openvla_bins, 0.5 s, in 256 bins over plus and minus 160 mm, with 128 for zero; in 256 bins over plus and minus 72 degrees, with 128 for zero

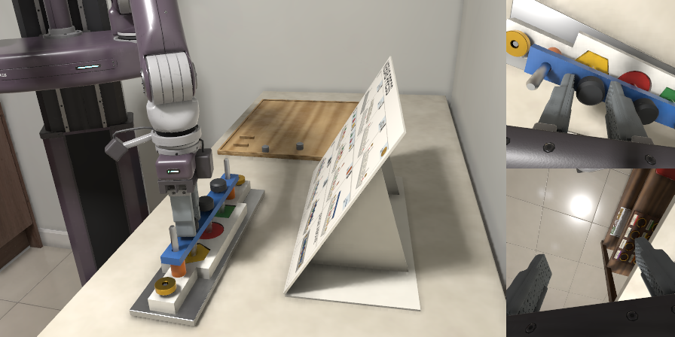R -481 -152 751, 5 90 42, 97 -14 18, 94. L -101 81 718, 6 90 43, 3 -43 90, 37. Base. Camera 465, -6 -90 -42

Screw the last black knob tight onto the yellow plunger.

128 128 128 128 128 128 255 129 128 128 122 33 83 100 128 128 128
